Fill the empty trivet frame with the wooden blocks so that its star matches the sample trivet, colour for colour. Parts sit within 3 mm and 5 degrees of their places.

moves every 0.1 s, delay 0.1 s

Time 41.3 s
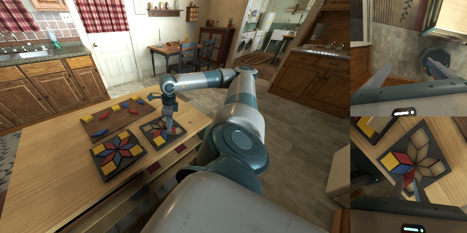C541 R490625370500600500512500599033e574556382 L371575183500600500552500585128e406512105 E441541

R501501499
hold
hold
hold
R501503499
R501506499
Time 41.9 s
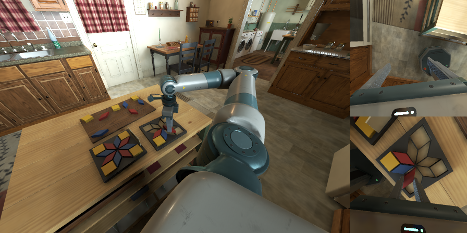C541 R490626370500600500513500599033e574557382 L371575183500600500552500585128e406512105 E441541

R502509499
R501510499
R501510499
R501510499
R501507499
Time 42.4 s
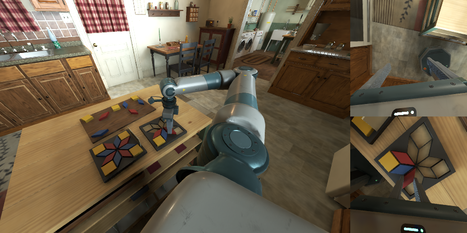C541 R491629370500600500513500599033e574557382 L371575183500600500552500585128e406512105 E441541

R501505499500500500510
R500502500500500500507
hold
hold
R501498499
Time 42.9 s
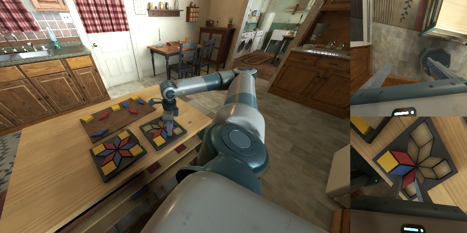C541 R491631370500600500513500599043e574557382 L371575183500600500552500585128e406512105 E441541

R501490499
R501480499
R501469499
R501462500
R501461499
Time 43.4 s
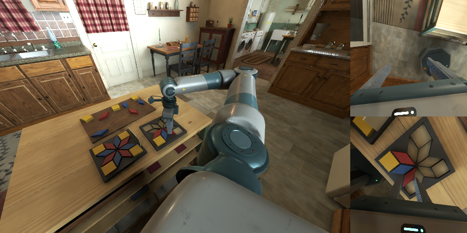C541 R491627370500600500513500599040e575557382 L371575183500600500552500585128e406512105 E441541

R501464500500500500525
R501472499
R501481500
R500489499
hold
